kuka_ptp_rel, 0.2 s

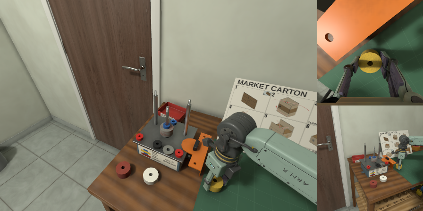R joints 76 97 -81 135 -79 92 12, 558 -44 36, 0 0 -100, 74 -68 0, 52. Torso joints 618. Base. Head 22 35. Camera 238 32 545, 76 30 -58, 37 -93 0

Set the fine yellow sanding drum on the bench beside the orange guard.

PTP_REL {A1 -0.05, A2 -0.46, A3 -1.65, A4 0.53, A5 -1.64, A6 -0.59, A7 0.22}
GRIP(46.0)
